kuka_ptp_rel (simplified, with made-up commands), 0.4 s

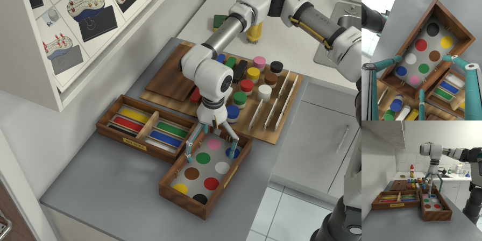R joints 104 38 -105 108 -83 80 -104, 443 -80 102, 0 0 -100, 99 -13 0, 129, tips 0 -70 200, 62 35 199, -61 36 199. Torso joints 409. Base. Camera 301 682 1087, 20 -64 -74, -96 -29 0

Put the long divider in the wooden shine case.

PTP_REL {A1 2.70, A2 18.92, A3 -3.11, A4 13.75, A5 -3.26, A6 1.26, A7 -4.30}
GRIP(92.3)
SET_thumb({thumb_x 0.0, thumb_y 16.0, thumb_z -0.2})
SET_index({index_x -14.4, index_y -7.8, index_z -0.3})
SET_middle({middle_x 13.7, middle_y -7.9, middle_z -0.3})
SET_base({forward -0.1, left -0.3, turn_left 0.00})
